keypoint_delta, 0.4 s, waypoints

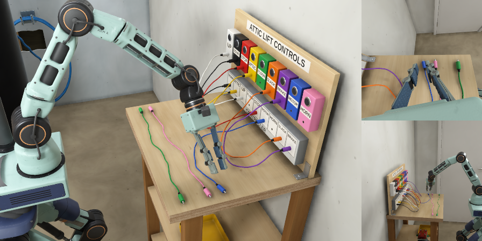R 109 743 876, 34 79 -51, -83 0 -56, 25. Base. Camera 823, 0 55 83, 100 0 0

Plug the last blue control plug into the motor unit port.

R501524491505499504498499498 B500500500
